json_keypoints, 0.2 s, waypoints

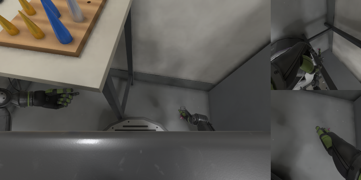R 262 -309 59, -26 45 -85, 73 -49 -48, 29, tips 55 104 74, 27 144 97, 5 154 101, -17 144 99, -39 123 85. L 304 268 477, 19 -98 5, -17 2 99, 22, tips 15 -21 124, 15 -73 125, 6 -44 74, -10 -41 66, -21 -39 60. Base. Head 0 64. Camera 80 0 955, 44 0 -90, 0 -100 0
{"right": {"points": [293.4, -363.5, 161.5, 243.8, -297.3, 71.2, 279.7, -321.3, 47.3], "thumb": [55.4, 104.2, 74.1], "index": [27.1, 143.5, 96.8], "middle": [4.7, 153.6, 101.4], "ring": [-17.3, 143.8, 98.6], "little": [-39.4, 122.7, 85.1]}, "left": {"points": [280.5, 386.0, 471.4, 300.1, 268.8, 498.0, 307.2, 268.1, 456.6], "thumb": [14.9, -21.1, 123.8], "index": [14.9, -72.6, 125.3], "middle": [6.3, -43.6, 74.0], "ring": [-10.0, -40.5, 66.0], "little": [-21.0, -39.3, 59.8]}, "base": [0.0, 0.0, 0.000], "head": [0.000, 1.117]}

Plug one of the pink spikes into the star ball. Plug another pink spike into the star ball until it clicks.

{"right": {"points": [273.7, -357.0, 162.3, 220.7, -287.6, 76.4, 255.4, -309.8, 50.8], "thumb": [55.4, 104.6, 74.3], "index": [27.2, 143.6, 96.6], "middle": [3.1, 151.7, 103.4], "ring": [-17.3, 144.8, 97.6], "little": [-39.4, 122.8, 85.0]}, "left": {"points": [280.6, 386.0, 471.4, 300.2, 268.7, 497.9, 307.2, 268.0, 456.6], "thumb": [15.0, -20.9, 123.9], "index": [14.7, -72.3, 125.2], "middle": [6.2, -43.6, 73.8], "ring": [-10.0, -40.6, 65.6], "little": [-20.8, -39.3, 59.9]}, "base": [0.2, -0.2, 0.000]}
